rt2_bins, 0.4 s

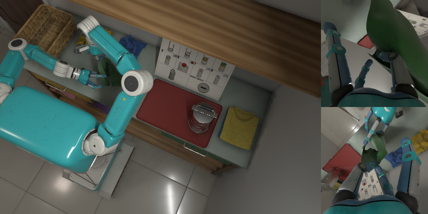R 399 -84 354, 1 0 -100, 100 8 1, 0, tips 0 -3 123, 75 0 122, 0 10 122, -76 0 122. L 349 -59 155, 23 -85 -47, 97 26 0, 16, tips 0 14 123, 92 0 112, 0 -15 123, -92 0 112. Base. Camera -44 -583 1330, 31 14 -94, 40 -92 0

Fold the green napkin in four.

0 128 128 128 128 128 128 255 128 128 128 128 128 128 128 128 128 128 128 128 128 128 128 128 128 128 252 128 123 128 128 128 128 128 133 128 128 128 128 128 128 128
